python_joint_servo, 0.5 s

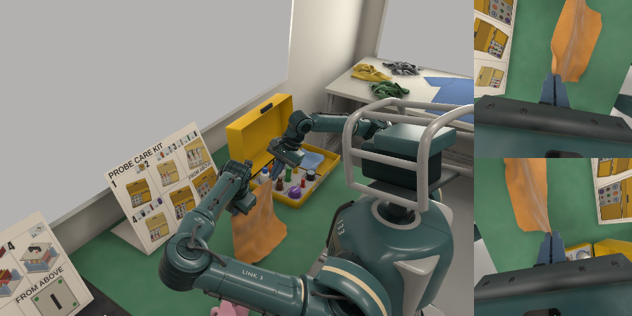R joints 94 59 -76 116 96 -83 -33, 444 -189 997, 24 27 -93, 97 -1 25, 2. L joints 112 32 -98 110 99 -67 -12, 446 27 1000, 25 -30 -92, -97 -2 -25, 2. Torso joints 322. Base. Camera -57 705 1753, 49 -67 -56, -81 -59 0
right.servo_j([1.640, 1.026, -1.334, 2.025, 1.672, -1.451, -0.576])
right.gripper.move(0.002)
left.servo_j([1.958, 0.553, -1.708, 1.913, 1.720, -1.175, -0.215])
left.gripper.move(0.002)
torso.move(0.322)
base.move(0.000, 0.000, 0.000)

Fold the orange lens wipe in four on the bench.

right.servo_j([1.573, 0.965, -1.368, 1.905, 1.601, -1.389, -0.649])
right.gripper.move(0.000)
left.servo_j([1.887, 0.517, -1.757, 1.793, 1.678, -1.118, -0.302])
left.gripper.move(0.000)
torso.move(0.323)
